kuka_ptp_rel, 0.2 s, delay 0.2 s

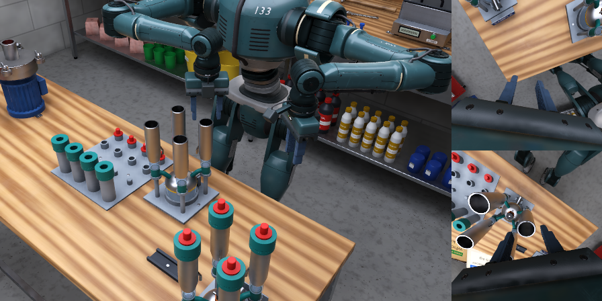R joints 92 8 -87 104 -88 93 53, 348 46 300, 0 0 -100, -68 73 0, 56. L joints 109 77 -104 124 -84 91 -171, 357 322 306, 0 0 -100, -62 -79 0, 38. Torso joints 473. Base. Camera 1140 658 949, -65 -45 -61, -59 81 4

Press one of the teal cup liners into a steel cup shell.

R: PTP_REL {A1 -1.47, A2 0.04, A3 -1.54, A4 0.11, A5 -1.85, A6 -1.34, A7 0.03}
